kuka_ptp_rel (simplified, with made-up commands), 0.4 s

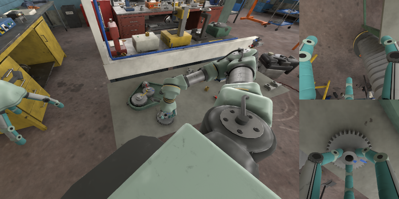R joints 81 79 -112 134 -137 83 -53, 291 -364 33, 0 0 -100, -2 -100 0, 31, tips 0 -23 146, 20 12 146, -20 12 146. L joints 106 29 -93 97 -113 114 -59, 495 121 280, 0 0 -100, 0 -100 0, 142, tips 0 82 147, 71 -41 147, -71 -41 147. Torso joints 359. Base. Head -41 50. Camera 84 -52 609, 49 -43 -76, -66 -75 0

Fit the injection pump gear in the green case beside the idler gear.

R: PTP_REL {A1 2.00, A2 1.16, A3 2.46, A4 1.62, A5 2.03, A6 4.07, A7 5.67}
R: GRIP(16.3)
R: SET_thumb({thumb_x 0.0, thumb_y 4.5, thumb_z -2.5})
R: SET_index({index_x -5.3, index_y -2.8, index_z -5.1})
R: SET_middle({middle_x 5.6, middle_y -2.6, middle_z -4.7})
L: PTP_REL {A1 0.00, A2 0.24, A3 0.05, A4 0.26, A5 0.00, A6 -0.04, A7 0.05}
